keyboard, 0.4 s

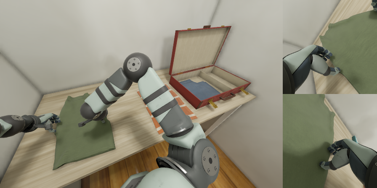R -236 514 328, -1 100 -1, -35 0 94, 44, tips 13 11 104, 17 68 105, 4 68 105, -11 68 102. L -450 464 247, 0 100 -1, 29 -1 -96, 44, tips 13 -11 105, 18 -68 105, 3 -68 105, -11 -68 102. Base. Head -43 43. Camera 529, 0 68 73, 100 0 0

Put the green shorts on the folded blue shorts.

L> a8 f32 w2 q1 x1
